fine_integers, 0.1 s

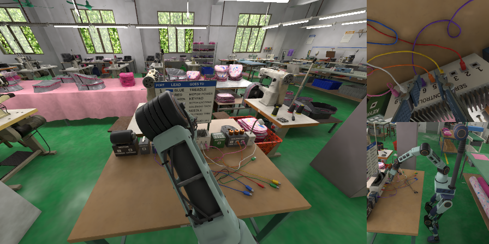R 627 29 131, 36 -6 -93, 17 99 0, 34. Base. Head -6 32. Camera 8 126 722, 84 -9 -53, -10 -99 0
62676,2914,13145,2339,27644,-367,3398,0,0,0,-1016,5633

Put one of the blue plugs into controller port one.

58646,-2104,13045,6785,27060,-1193,3398,19,2,0,-1010,5614
